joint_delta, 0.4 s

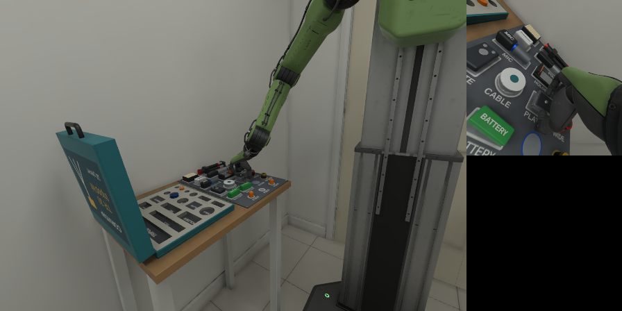R joints -45 42 88 -63 116, 66 -534 815, -18 -2 -98, -6 -100 3, 21, tips 16 22 106, 17 71 108, 7 45 62, -10 44 55. Torso joints 882. Base. Camera 756 -21 1159, -75 -60 -27, -61 79 -6

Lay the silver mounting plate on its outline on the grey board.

R518488476508486485t500502499i500497500m500499501 B500500500
